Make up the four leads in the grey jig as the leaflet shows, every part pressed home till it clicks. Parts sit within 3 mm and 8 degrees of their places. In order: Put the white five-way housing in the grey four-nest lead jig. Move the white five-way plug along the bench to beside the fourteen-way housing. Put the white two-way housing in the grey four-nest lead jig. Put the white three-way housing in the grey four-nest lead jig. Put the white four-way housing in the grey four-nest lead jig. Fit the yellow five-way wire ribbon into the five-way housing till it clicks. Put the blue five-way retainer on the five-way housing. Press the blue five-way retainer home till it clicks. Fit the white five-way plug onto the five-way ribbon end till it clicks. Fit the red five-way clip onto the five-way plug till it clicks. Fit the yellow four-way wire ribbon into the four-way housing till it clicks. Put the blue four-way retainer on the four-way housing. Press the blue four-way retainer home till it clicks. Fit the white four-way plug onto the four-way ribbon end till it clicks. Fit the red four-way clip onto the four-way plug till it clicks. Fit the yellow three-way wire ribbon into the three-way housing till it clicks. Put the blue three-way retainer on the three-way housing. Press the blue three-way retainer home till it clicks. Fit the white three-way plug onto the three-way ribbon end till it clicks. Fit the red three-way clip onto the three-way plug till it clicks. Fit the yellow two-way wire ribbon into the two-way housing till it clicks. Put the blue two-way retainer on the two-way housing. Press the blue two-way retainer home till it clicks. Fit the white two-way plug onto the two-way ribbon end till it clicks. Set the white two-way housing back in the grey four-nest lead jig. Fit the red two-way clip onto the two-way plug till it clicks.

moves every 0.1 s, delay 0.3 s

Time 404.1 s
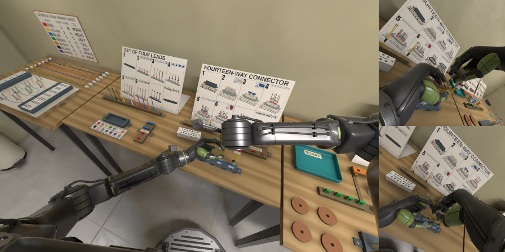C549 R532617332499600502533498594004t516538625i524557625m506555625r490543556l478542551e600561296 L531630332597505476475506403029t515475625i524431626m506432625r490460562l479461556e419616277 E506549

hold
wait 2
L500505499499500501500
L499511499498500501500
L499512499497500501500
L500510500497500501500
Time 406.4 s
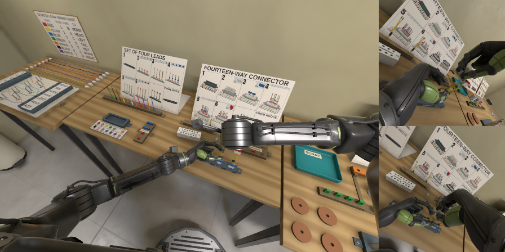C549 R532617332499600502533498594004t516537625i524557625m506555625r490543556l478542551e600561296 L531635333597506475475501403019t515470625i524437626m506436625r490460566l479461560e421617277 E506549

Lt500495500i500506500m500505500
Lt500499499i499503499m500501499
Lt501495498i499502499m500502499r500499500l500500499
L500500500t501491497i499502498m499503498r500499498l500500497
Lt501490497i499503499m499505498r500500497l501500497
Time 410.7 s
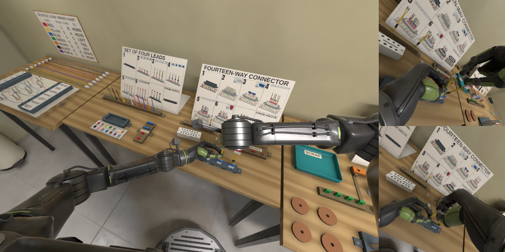C549 R532617332499600502533498594004t515537625i524557625m506555625r490543556l478542551e600561296 L531636333596508474475482405000t515461624i524448625m506444625r490458559l479459553e417609285 E506549

Lt500501500i500499500m500499500l500499499
Lt500503500i500497500m500496500
Lt500505500i501494500m500494500
Lt500513500i500487500m500488500r500500502l501501502
Li500486500m500491500r500500503l501502503
Lr500500503l501501504
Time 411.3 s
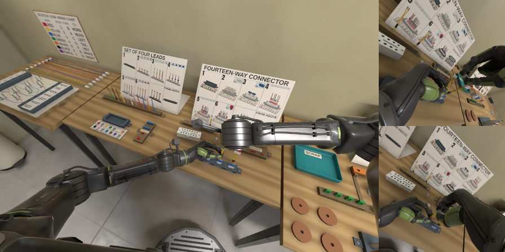C549 R532617332499600502533498594004t515537625i524557625m506555625r490543556l478542551e600561296 L531636333596508474475482405003t515463625i524447625m506442626r490459560l478460554e417609285 E506549

Ll500500503
Lr500500502l500500502
Lr500500502l500500502
hold
Lr500501502
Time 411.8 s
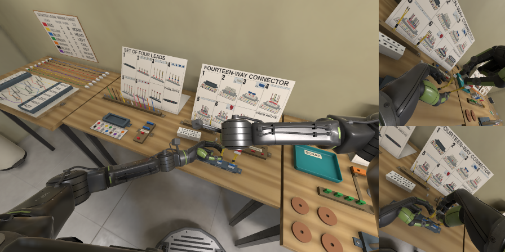C549 R532617332499600502533498594004t515537625i524557625m506555625r490543556l478542551e600561296 L531636333596508474475482405029t515475624i524431625m506431626r490459563l479461558e417609285 E506549

Ll500500501
hold
hold
L501493501497500501500
L502486503494500502500
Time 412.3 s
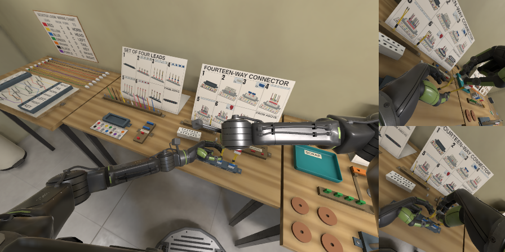C549 R532617332499600502533498594004t515537625i524557625m506555625r490543556l478542551e600561296 L531636333596508474475482405030t515476625i524431625m506431626r490460566l479461560e417609285 E506549

L501485503494500502500
L501488502495500502500l500500499
L501493500497500502500
L500496499499500501500
hold
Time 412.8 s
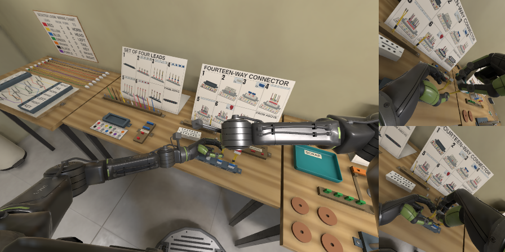C549 R532617332499600502533498594004t515537625i524557625m506555625r490543556l478542551e600561296 L532631334596509473476474406030t515476625i524431625m506431626r490460566l479461560e415602292 E506549

hold
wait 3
Lt500494500i500504500m500506500
hold
Lt500494500i500504500m500506500
Lt500495500i500504500m500506500
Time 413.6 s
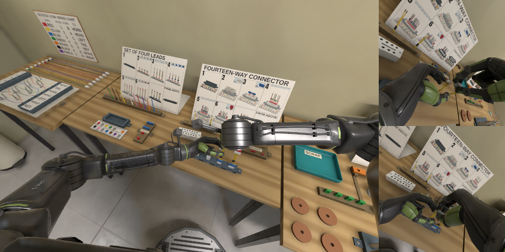C549 R532617331499600502533498594004t515537625i524557625m506555625r490543556l478542551e600561296 L532630335596509473477472407028t515475625i524432625m506432626r490460566l479461560e415601293 E506549

Lt500495500i500504500m500506500
Lt500495500i500504500m500506500
Lt500495500i500504500m500506500
Lt500495499i500504500m500506499
Lt500495500i500505500m500505499
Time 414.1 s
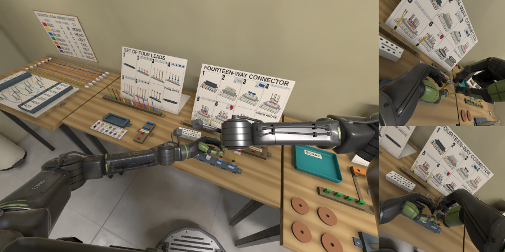C549 R532617331499600502533498594004t515537625i524557625m506555625r490543556l478542551e600561296 L532630335596509473477472407012t515466625i524438625m506442626r490460566l479461560e415601293 E506549

Lt500496500i500505500
Lt500499500i500505500
Lt500497499i499501500
Lt501492497i499502498m500503498r500500498l500500499
Lt501488496i499503498m500504498r500500497l501500497
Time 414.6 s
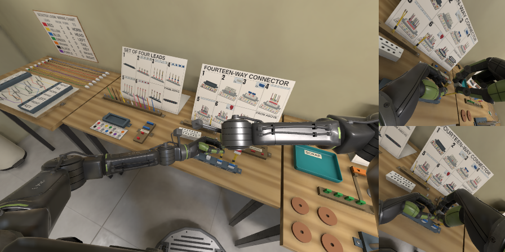C549 R532617331499600502533498594004t515537625i524557625m506555625r490543556l478542551e600561296 L532630335596509473477472407000t515461625i524444626m506448625r490460566l479461560e415601293 E506549

Li499504498m500505497
Li499505498r500500497l501499497
Lr500500497
Lr500500497l500500498
Li499504499r500500497l500500498
hold
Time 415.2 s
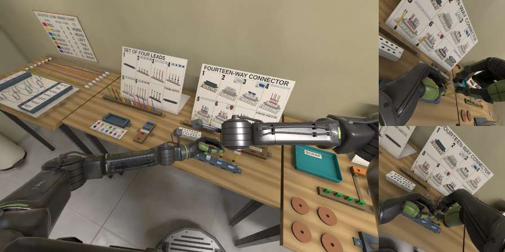C549 R532617331499600502533498594004t515537625i524557625m506555625r490543556l478542551e600561296 L532630335596509473477472407000t516459624i523445625m506449625r490460563l479461556e415601293 E506549

Lr500499497l500499498
hold
hold
Lt500490496r499499499l500499498
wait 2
L500499498504500498500r500499499
L500499498511500495500
L499499497516500493500
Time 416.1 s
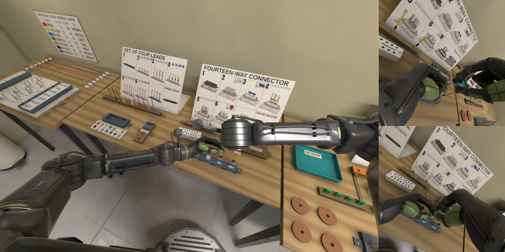C549 R532617331499600502533498594004t515537625i524557625m506555625r490543556l478542551e600561296 L532630335596509473477472407000t516459624i523445625m507448625r490459557l478459551e415601293 E506549

L499499497517500492500
L499499497517499493500
L500498497516499493500
L500499498512500495500
hold
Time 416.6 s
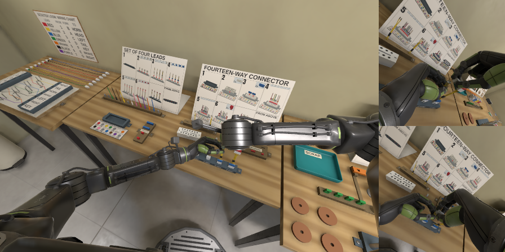C549 R532617331499600502533498594004t515537625i524557625m506555625r490543556l478542551e600561296 L532630334597506475475497403000t516459624i523445625m507449625r490458556l478459551e419614280 E506549

L499499499501500499500
L499499499t499491497r500499500
hold
hold
L500499499504500498500
